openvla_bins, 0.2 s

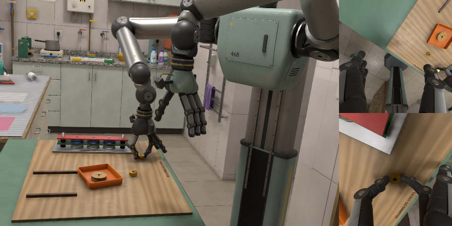R -107 157 1390, -9 96 25, 77 -9 63, 23, tips 0 -22 145, 23 96 135, 0 18 146, -23 96 135. L 20 26 992, -8 97 24, -70 -23 67, 126, tips 0 76 145, 23 -74 147, 0 -74 147, -23 -74 147. Base. Camera 527, 9 -97 -24

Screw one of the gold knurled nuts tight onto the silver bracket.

128 127 128 128 128 128 16 128 129 128 128 127 129 128 127 128 128 126 129 128 128 128 128 128 128 255 128 128 128 128 128 128 128 128 128 128 128 128 128 128 128
